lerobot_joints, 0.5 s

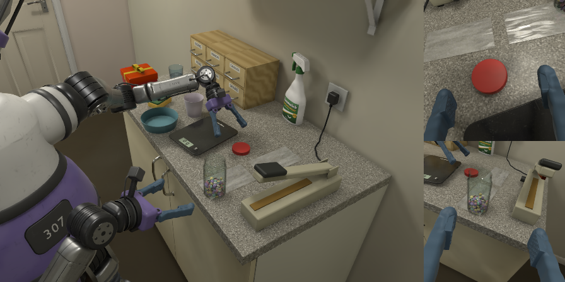R joints 42 7 -62 117 -140 55 13, 367 179 162, 22 91 -36, 96 -27 -8, 89. L joints -40 47 62 95 -79 80 -60, 311 628 71, 66 -36 -67, -47 -88 1, 100. Torso joints 276. Camera 695 -254 712, -37 72 -59, 89 46 0
{"right_j1.pos": 42.2, "right_j2.pos": 7.1, "right_j3.pos": -61.6, "right_j4.pos": 116.6, "right_j5.pos": -140.2, "right_j6.pos": 54.7, "right_j7.pos": 13.2, "right_grip.pos": 89, "left_j1.pos": -39.8, "left_j2.pos": 47.3, "left_j3.pos": 61.9, "left_j4.pos": 94.6, "left_j5.pos": -79.1, "left_j6.pos": 79.5, "left_j7.pos": -60.4, "left_grip.pos": 100, "t1.pos": 275.9}

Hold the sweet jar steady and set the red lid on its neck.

{"right_j1.pos": 41.6, "right_j2.pos": 1.6, "right_j3.pos": -73.8, "right_j4.pos": 94.9, "right_j5.pos": -130.1, "right_j6.pos": 23.1, "right_j7.pos": -7.7, "right_grip.pos": 88, "left_j1.pos": -39.0, "left_j2.pos": 48.7, "left_j3.pos": 61.4, "left_j4.pos": 91.0, "left_j5.pos": -78.8, "left_j6.pos": 79.8, "left_j7.pos": -62.4, "left_grip.pos": 100, "t1.pos": 276.0}
